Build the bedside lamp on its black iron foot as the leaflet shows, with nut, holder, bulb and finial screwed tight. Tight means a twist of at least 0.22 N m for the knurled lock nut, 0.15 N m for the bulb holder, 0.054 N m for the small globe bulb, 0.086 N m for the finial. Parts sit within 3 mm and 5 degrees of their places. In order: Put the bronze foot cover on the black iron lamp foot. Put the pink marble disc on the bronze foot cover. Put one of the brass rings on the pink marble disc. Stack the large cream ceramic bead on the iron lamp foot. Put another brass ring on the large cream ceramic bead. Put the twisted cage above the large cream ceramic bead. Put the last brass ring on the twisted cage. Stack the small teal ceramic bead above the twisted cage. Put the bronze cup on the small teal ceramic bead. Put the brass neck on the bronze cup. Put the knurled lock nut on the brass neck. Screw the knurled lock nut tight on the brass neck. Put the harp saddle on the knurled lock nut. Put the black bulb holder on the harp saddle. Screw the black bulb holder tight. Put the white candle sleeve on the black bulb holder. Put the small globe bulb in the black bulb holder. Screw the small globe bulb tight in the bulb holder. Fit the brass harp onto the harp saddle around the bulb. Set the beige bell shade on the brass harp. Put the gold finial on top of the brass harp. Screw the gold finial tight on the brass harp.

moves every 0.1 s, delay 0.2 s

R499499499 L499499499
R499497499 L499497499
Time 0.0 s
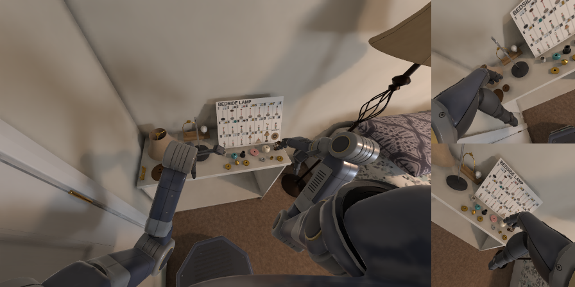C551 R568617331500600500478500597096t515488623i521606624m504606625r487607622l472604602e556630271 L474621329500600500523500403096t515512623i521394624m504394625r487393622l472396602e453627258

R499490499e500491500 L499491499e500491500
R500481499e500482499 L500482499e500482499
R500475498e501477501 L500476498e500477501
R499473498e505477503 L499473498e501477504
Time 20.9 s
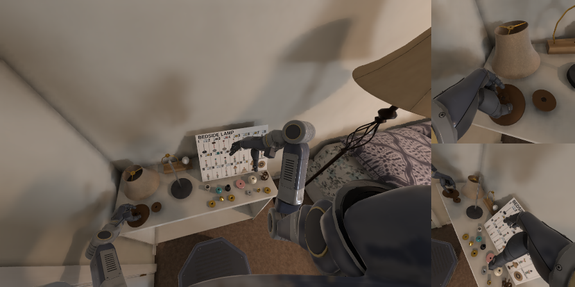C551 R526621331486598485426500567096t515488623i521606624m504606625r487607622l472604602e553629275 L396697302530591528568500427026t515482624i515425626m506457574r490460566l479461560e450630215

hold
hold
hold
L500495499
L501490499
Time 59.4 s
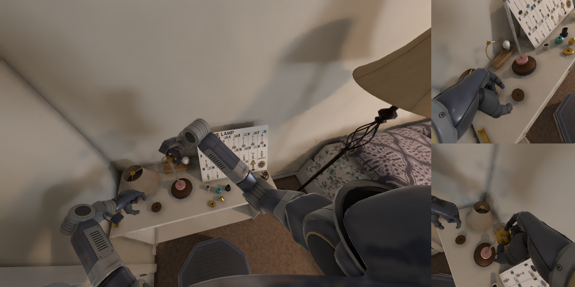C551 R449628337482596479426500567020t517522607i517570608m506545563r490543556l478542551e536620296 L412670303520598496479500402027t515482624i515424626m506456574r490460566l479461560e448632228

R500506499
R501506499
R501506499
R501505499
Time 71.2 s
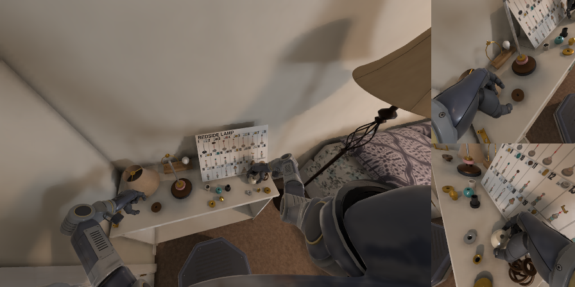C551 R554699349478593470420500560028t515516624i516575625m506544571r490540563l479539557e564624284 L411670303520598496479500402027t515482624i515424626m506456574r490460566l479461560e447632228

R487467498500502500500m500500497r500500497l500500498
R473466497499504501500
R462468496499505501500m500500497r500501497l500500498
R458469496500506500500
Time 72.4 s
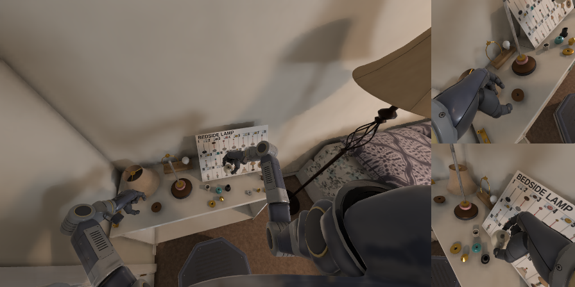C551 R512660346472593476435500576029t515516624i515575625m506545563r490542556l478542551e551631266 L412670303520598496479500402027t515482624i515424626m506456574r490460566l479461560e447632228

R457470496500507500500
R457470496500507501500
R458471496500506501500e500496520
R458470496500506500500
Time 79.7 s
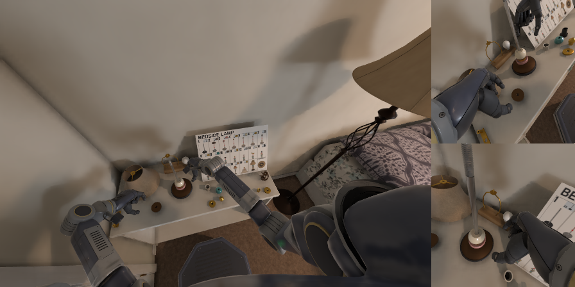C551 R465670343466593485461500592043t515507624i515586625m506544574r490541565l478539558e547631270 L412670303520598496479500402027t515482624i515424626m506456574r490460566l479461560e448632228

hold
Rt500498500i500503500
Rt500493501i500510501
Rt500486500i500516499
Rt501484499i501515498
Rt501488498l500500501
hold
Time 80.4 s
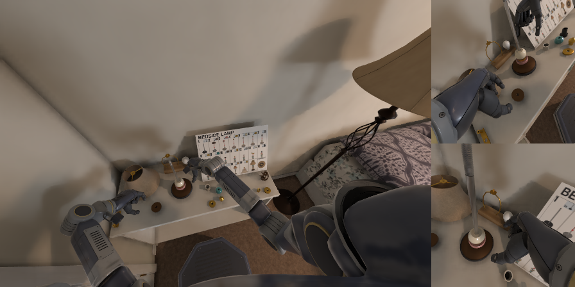C551 R465671343466593485461500592055t515500625i514596626m506544574r490540566l479539559e547631270 L412670303520598496479500402027t515482624i515424626m506456574r490460566l479461560e448632228

hold
hold
R505502494500497500500t500504501i500496501
R511506488501493500500t500512501i500489501
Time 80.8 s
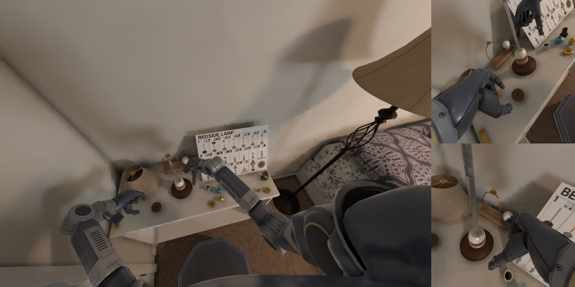C551 R465671343466593485461500592072t515488623i515605624m506544574r490540566l478539560e547631270 L412670303520598496479500402027t515482624i515424626m506456574r490460566l479461560e448632228

R518511481501489499500i500488501
R523515475501486498500t500512499i500487495
R525517473501484498500t500510494i500487488
R526516472501484498500t499513487i500487483
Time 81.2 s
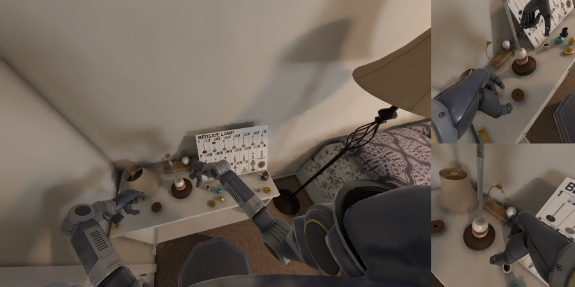C551 R471674337469593482450500587054t516499624i516593625m506544574r490540566l478539560e548632265 L412670303520598496479500402027t515482624i515424626m506456574r490460566l479461560e448632228

R526517471502484498500t501514489i500493495
R526518471502483498500t500516496i501489499m500500498r500500498l500500498
R526518471502483498500t500502494i500500496m499500500r501500500l501500500
R526517472502483498500t498498495i500501494m500500501r500500501
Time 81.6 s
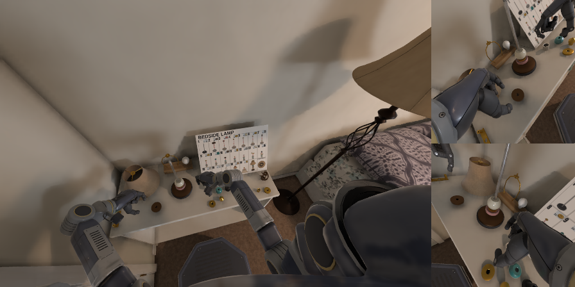C551 R482682325477595478431500572031t516515613i515579613m506544574r490540566l478539560e548632251 L412670303520598496479500402027t515482624i515424626m506456574r490460566l479461560e448632228

R525518473502483499500t500495494m500500501
R523520476501484499500
R513521487501489499500
R502520499501495499500
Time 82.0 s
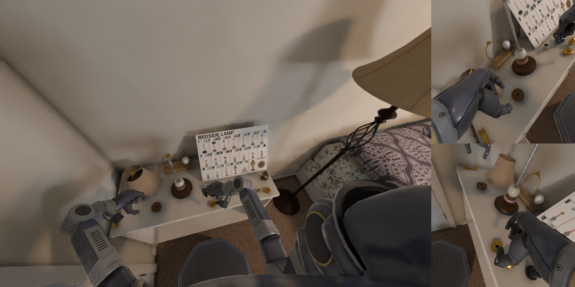C551 R492689314484596476416499555029t515516608i516578608m506544574r490540566l479539560e546631242 L412670303520598496479500402027t515482624i515424626m506456574r490460566l479461560e448632228

R499513502500498499500
R499504501
hold
R500500499
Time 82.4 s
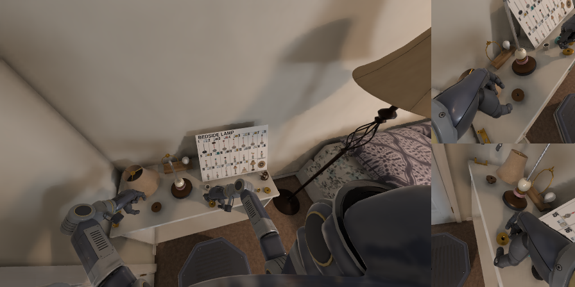C551 R495697311487596475411500545030t516516607i516578608m506544574r490540566l479539560e546631243 L412670303520598496479500402027t515482624i515424626m506456574r490460566l479461560e448632228

hold
hold
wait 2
R499504502
R497509505
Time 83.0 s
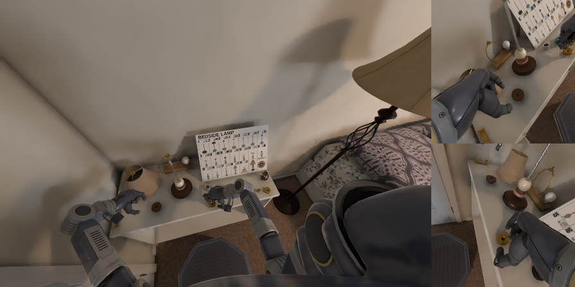C551 R495698312488596475411500546030t516516607i516578608m506544574r490540566l479539560e546631243 L412670303520598496479500402027t515482624i515424626m506456574r490460566l479461560e448632228

R496512506
R497514504
R499514501
R500513500
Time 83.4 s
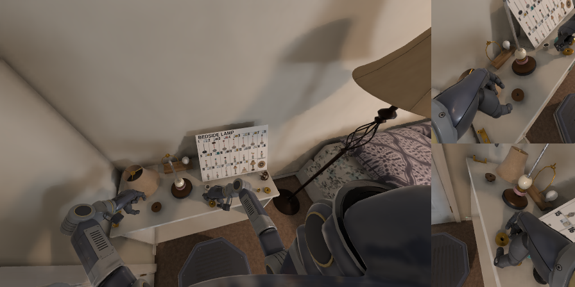C551 R493701314488596475411500546030t516516607i516578608m506544574r490540566l479539560e547632247 L412670303520598496479500402027t515482624i515424626m506456574r490460566l479461560e448632228

R500508500
R500503499
hold
hold
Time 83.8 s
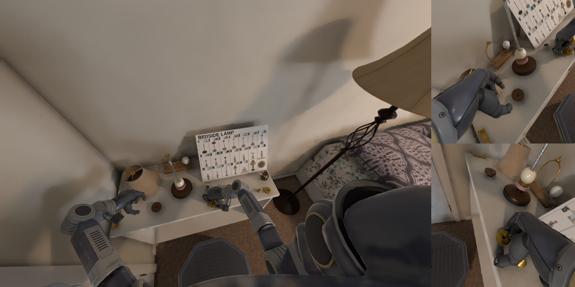C551 R493706314488596475411500546030t516516607i516578608m506544574r490540566l479539560e547632249 L412670303520598496479500402027t515482624i515424626m506456574r490460566l479461560e448632228

hold
Rt501505499i501495500
hold
Ri501495500
Rt500504500i500495500
Ri500495500
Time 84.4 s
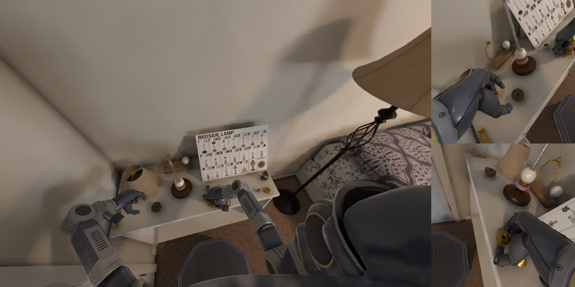C551 R493707314488596475411500546027t516517607i516576608m506544574r490540566l479539560e547632250 L412670303520598496479500402027t515482624i515424626m506456574r490460566l479461560e447632228

Ri500495500
Rt499499500i500499499
Rt500503499i501496498m500500498r500500498l500500498
Rt500507498i501493497m500500497r500500497
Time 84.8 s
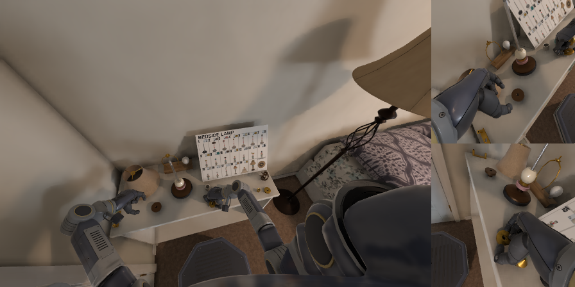C551 R493707314487596475411500546021t517521607i517570608m506544574r490540566l479539560e547632249 L412670303520598496479500402027t515482624i515424626m506456574r490460566l479461560e448632228

Rt501508498i501492497m500500497l500500497
R500497500t501509497i501490497m500500497r500500497
R500490500t501506499i501493499m500500497r500500497l501500497
R501481500t500504499i500496499m500500497
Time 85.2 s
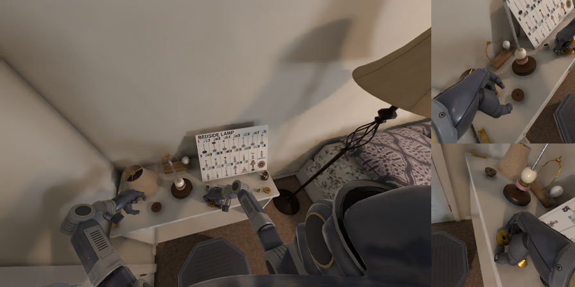C551 R493707314488596475411500546019t516522606i517570607m506544571r490540564l479539557e547632249 L412670303520598496479500402027t515482624i515424626m506456574r490460566l479461560e448632228

R501472502m500500497r500500497l501501498
R501465510m500500497l500500498
R501462523t500503499m500500497r500501497l500500498
R498461532m500500497l500500498
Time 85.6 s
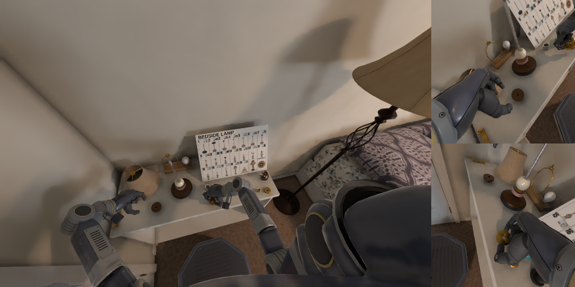C551 R493699315487596476411500546019t517522607i517570608m506544568r490540561l479540555e547632247 L412670303520598496479500402027t515482624i515424626m506456574r490460566l479461560e448632228

R493460533m500501498r500501498
R488458529r500501499l500501499
R484457524m500501499r500501499
R479456519
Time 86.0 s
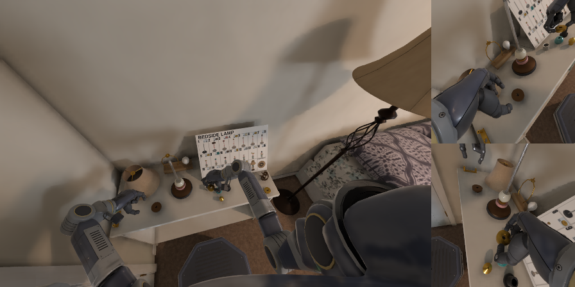C551 R491680329488596475411500546020t517523607i517570608m506544564r490541558l479540552e548632258 L412670303520598496479500402027t515482624i515424626m506456574r490460566l479461560e447632228

R475456515e502493536
R472457512
R471458509
R468458505
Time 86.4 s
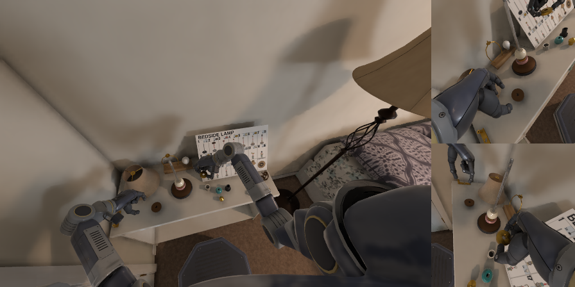C551 R482663336488596475411500545020t517523607i517570608m506545564r490542557l478541552e549630273 L412670303520598496479500402027t515482624i515424626m506456574r490460566l479461560e448632228

R467458503
R466459502
R467461501
R471466501
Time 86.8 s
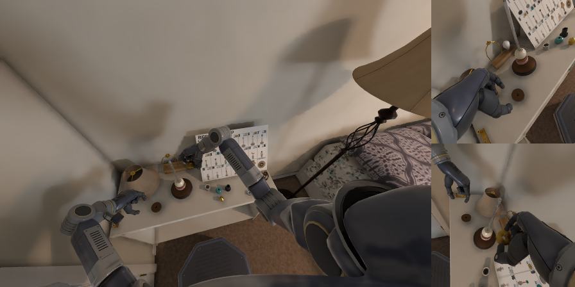C551 R467642340488596475411500546020t517523607i517570608m506545563r490542557l478541552e545625288 L412670303520598496479500402027t515482624i515424626m506456574r490460566l479461560e448632228

R478473500
R486482500
R494491500
hold
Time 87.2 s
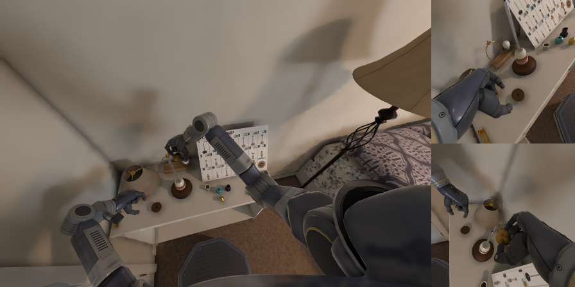C551 R455629340488596475411500545020t517523607i517570608m506545563r490542557l478541552e538618299 L412670303520598496479500402027t515482624i515424626m506456574r490460566l479461560e448632228

hold
hold
hold
R495500495
R489500490
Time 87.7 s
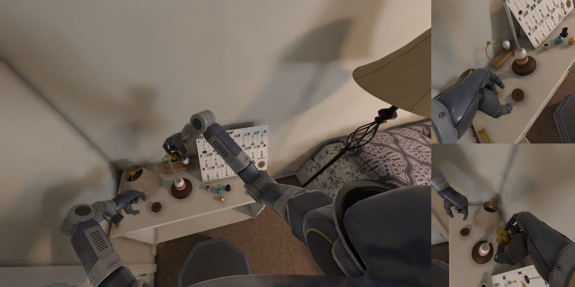C551 R454628340487596475411500546020t517523607i517570608m506545563r490542557l478541552e537617301 L412670302520598496479500402027t515482624i515424626m506456574r490460566l479461560e448632228

R487500489
R488501490
R493503493
R498505497
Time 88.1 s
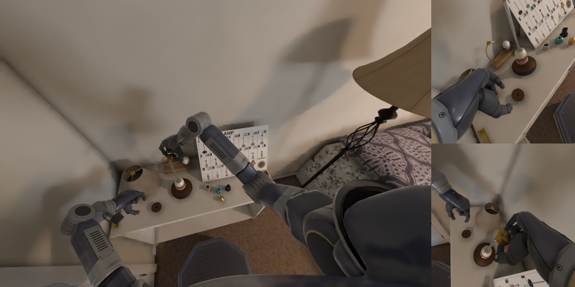C551 R451628338487596475411500546020t517523607i517570608m506545563r490542557l478541552e535617300 L412670302520598496479500402027t515482624i515424626m506456574r490460566l479461560e448632228

R500506499
R501506499
R501506498
R501506499
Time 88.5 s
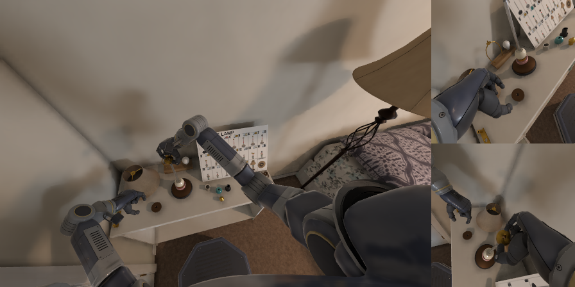C551 R448630336487596475411500546020t517523607i517570608m506545563r490542557l478541552e534617299 L412670303520598496479500402027t515482624i515424626m506456574r490460566l479461560e448632228

R501504499
hold
R501500499
hold
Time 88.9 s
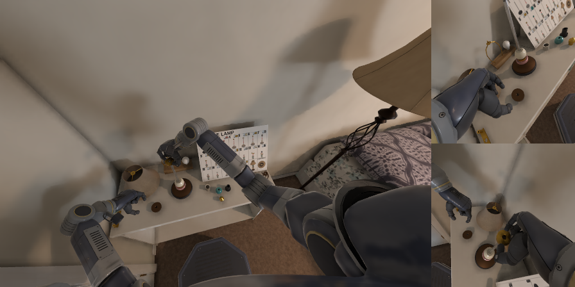C551 R448633336487596475411500546020t517523607i517570608m506545563r490542557l478541552e535618298 L412670303520598496479500402027t515482624i515424626m506456574r490460566l479461560e448632228

hold
hold
R501508499498500501500
R501517499496500502500
R501523499496500502500
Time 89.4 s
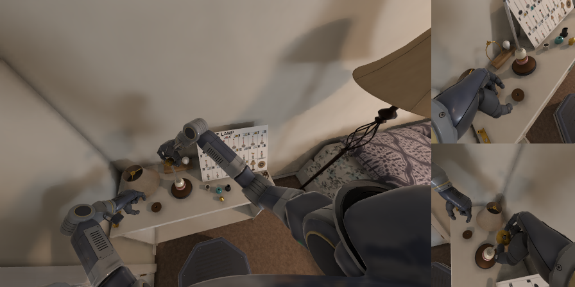C551 R447633336487596475411500546020t517523607i517570608m506545563r490542557l478541552e535618298 L412670303520598496479500402027t515482624i515424626m506456574r490460566l479461560e448632228

R501528499496500502500
R501535499497500502500
R501541499498500502500
R501544499498500502500t500504499i501494499r499501499l500501499
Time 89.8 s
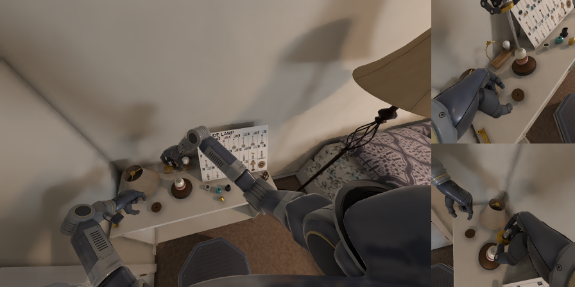C551 R447645336484594469411500545020t517523607i517570608m506545563r490542557l478541552e536621295 L412670303520598496479500402027t515482624i515424626m506456574r490460566l479461560e448632228

R501544499498500501500t500505498i501493498
R501543499498501501500t500506498i501492498
R501540499t500507498i501491497m500500499
R501530499499500501500t501508498
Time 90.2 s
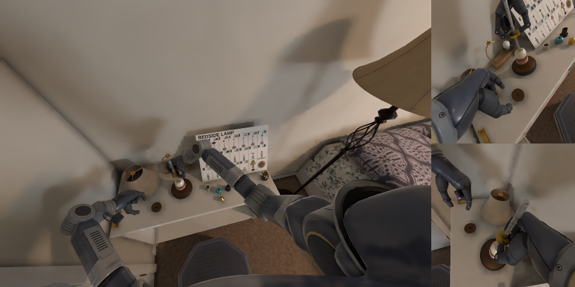C551 R447662336483592466411500545020t517523607i517570608m506545563r490542556l478542551e537623291 L412670303520598496479500402027t515482624i515424626m506456574r490460566l479461560e448632228

R501520499t501509497i502490496
R501513499
R501509499
R501505499t501507498i501491497r500501499
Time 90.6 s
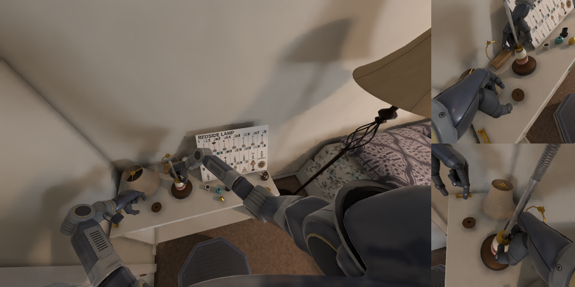C551 R448676335482591464411500545020t516523607i517570608m506545563r489542556l478542551e536623290 L412670303520598496479500402027t515482624i515424626m506456574r490460566l479461560e448632228

Rt501504498i501494498
Rt500503499i500495499
Rt500503499m500500501
Rt500502499i500496499r500500501
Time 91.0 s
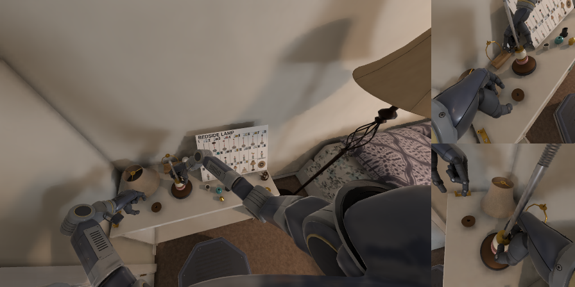C551 R448679336482591464411500545020t517523606i517570608m506545563r490543556l478542551e535623290 L412670303520598496479500402027t515482624i515424626m506456574r490460566l479461560e448632228

Rt500501500i500498500m501500500r500500501
Rt500499500i500500499m500500499r500500499
Rt500497500i500502500r500500499
R501499500t500496500i500503499
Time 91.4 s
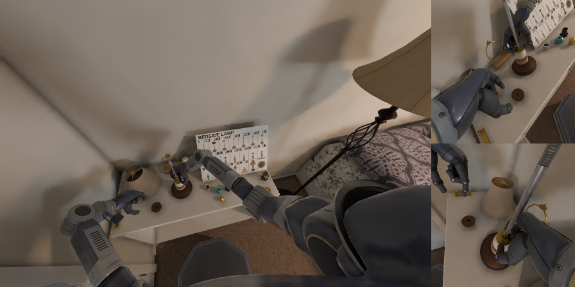C551 R448679336482591464411500545020t517523606i517571608m506545563r490543556l478542551e535623290 L412670303520598496479500402027t515482624i515424626m506456574r490460566l479461560e448632228

R503496505t499496500i500504500
R506492510t499495501i499506500m500499505r500500503l500498504
R510488516m500498507r500499504l500499503
R512486520t500498500m500498508r500498507l501498506
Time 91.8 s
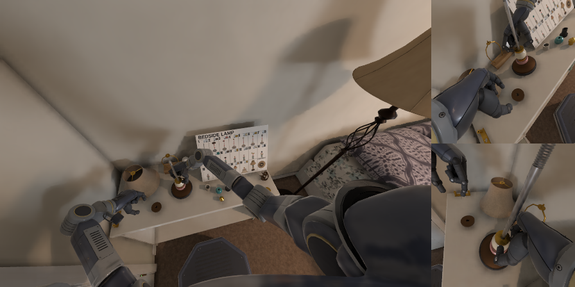C551 R448678337482592464411500545027t516518607i517575608m506545562r490543556l478542551e535623290 L412670303520598496479500402027t515482624i515424626m506456574r490460566l479461560e448632228

R512483522m500500506r500499504l501500503
R512481523m500501505r500501503l500500503
R510484519r500500502l500500502e503491515
R508489512m500500502r500500502
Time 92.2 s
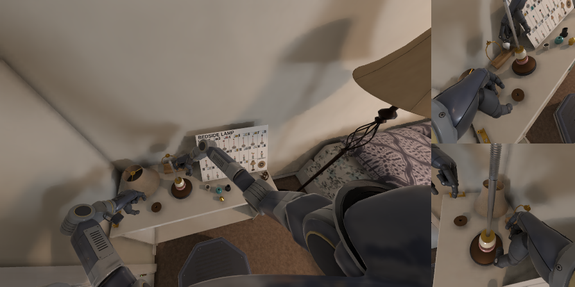C551 R453671346482591464411500545030t516516607i516579608m506543571r490541562l478540556e536621295 L412670303520598496479500402027t515482624i515424626m506456574r490460566l479461560e448632228

R505494505
Rr500499501l501500501
Rr500499501
hold
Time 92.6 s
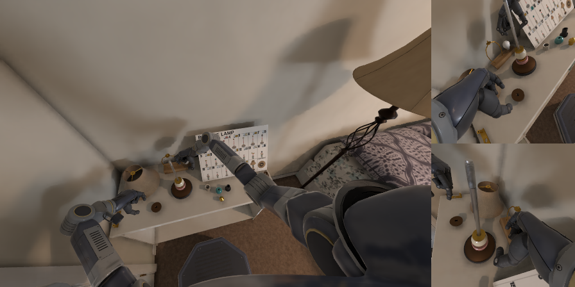C551 R456667351482591464411500545030t516516607i516579608m506543574r490542564l478540558e537618299 L412670302520598496479500402027t515482624i515424626m506456574r490460566l479461560e448632228

Rr500500501l500499501
Rt500498504i499503505r500500501
Rt503491512i499511513
Rt500482516i499521515
Rt498477512i501522510
Rt499482505
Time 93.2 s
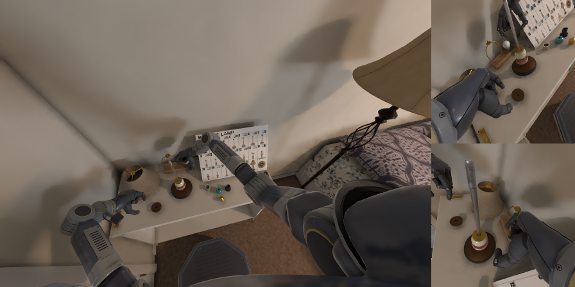C551 R456667351482591464411500545040t518510615i514587618m506543574r490541566l478539560e537618299 L412670302520598496479500402027t515482624i515424626m506456574r490460566l479461560e448632228

Rt499490500i501505500
hold
hold
R509500499500501500500t499504501i500496501
R520500499500503500500t499511501i499489502
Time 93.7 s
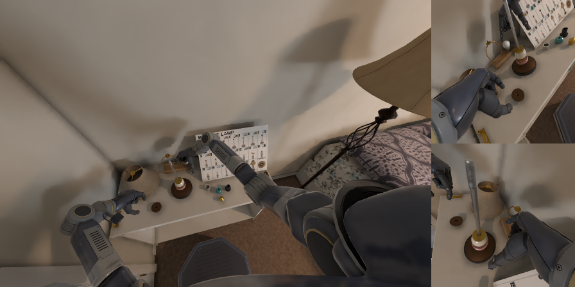C551 R456667351482591464411500545071t516489623i515606624m506543574r490541566l478539560e537618299 L412670302520598496479500402027t515482624i515424626m506456574r490460566l479461560e448632228

R533500498500504500500t499512501i499488501
R543501497500505500500t500512500i500487500
R549502497500506500500t500510500i500489500
R552502497500506500500t500511500i500488500
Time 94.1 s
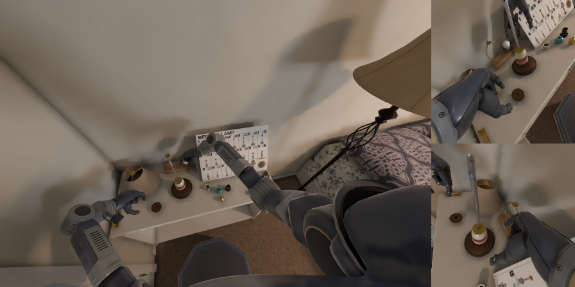C551 R464668351481592465413500549056t515498625i515595626m506543574r490541566l478539560e542621295 L412670302520598496479500402027t515482624i515424626m506456574r490460566l479461560e448632228

R552501497500506500500t500512500i500488500
R552501498500506500500t500511500i500488500
R552502498500506499500t500509500i500495500
R552502497500506499500t500498500
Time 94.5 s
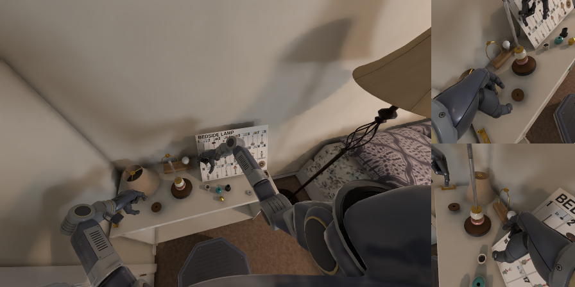C551 R485669350477592467418500557036t515511625i515581625m506543574r490541566l478539560e549627283 L412670303520598496479500402027t515482624i515424626m506456574r490460566l479461560e447632228

R551502497500506499500t500509498i501488498m500500499r500500499l500501499
R552502497500506499500t500502500i500498500m500500501r500499500l501500500
R552501498500506500500t501509499i501491499m500500499r500500499l501500499
R551501498500506500500t500499501i500505501m500500501r500500501l501500500
